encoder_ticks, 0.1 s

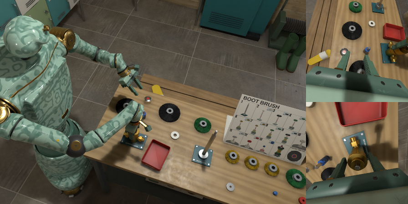R joints 76 -2 -74 63 101 -114 -77, 525 41 872, 0 2 -100, -8 -100 -2, 64. L joints 16 37 -10 136 65 -110 -119, 464 261 931, 63 -10 -77, -16 -99 0, 42. Torso joints 306. Base. Camera 741 -520 1994, -13 56 -82, 95 31 6
2913,2026,1206,2770,3192,753,1173,64,2227,2469,1933,3597,2785,793,692,42,306,0,0,2048

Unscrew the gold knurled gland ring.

2921,2033,1189,2778,3200,771,1470,64,2227,2469,1933,3597,2785,792,692,42,306,0,0,2048
